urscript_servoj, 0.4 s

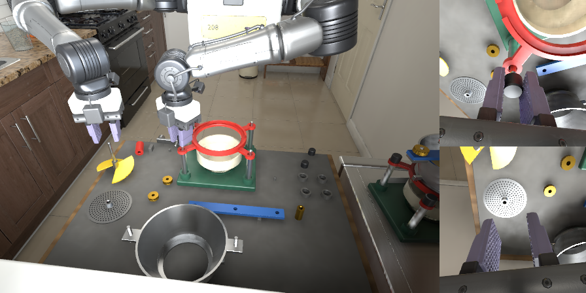R joints 94 48 -104 101 -89 78 -142, 530 -257 199, 0 0 -100, -26 97 0, 34. L joints 91 2 -105 87 92 -75 55, 475 -96 165, 0 0 -100, 50 87 0, 21. Torso joints 417. Base. Camera 1001 64 549, -79 -9 -61, -12 99 0
servoj([1.6453, 0.8390, -1.8236, 1.7712, -1.5616, 1.3668, -2.4798]) # right
rq_move(163) # right
servoj([1.5862, 0.0295, -1.8365, 1.5157, 1.6010, -1.3027, 0.9568]) # left
rq_move(199) # left
set_torso([0.417])
set_base([0.000, 0.000, 0.0000])

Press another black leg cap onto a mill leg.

servoj([1.5631, 0.0266, -1.8484, 1.5032, 1.5812, -1.2892, 0.9527]) # left
rq_move(255) # left
